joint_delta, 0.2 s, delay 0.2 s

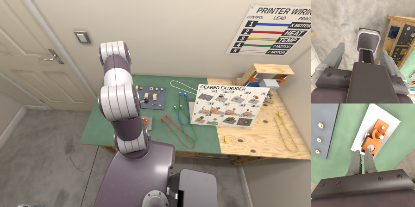R joints 67 17 55 108 -115 0 5, 157 -416 944, 1 -1 -100, -69 73 -1, 12. L joints -7 14 28 110 0 28 7, 387 145 1072, 0 0 -100, 0 -100 0, 94. Torso joints 845. Base. Head -79 58. Camera -46 -69 1707, 10 -52 -85, -98 -18 0

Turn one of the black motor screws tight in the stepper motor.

R496497543461387504361500 B500500500
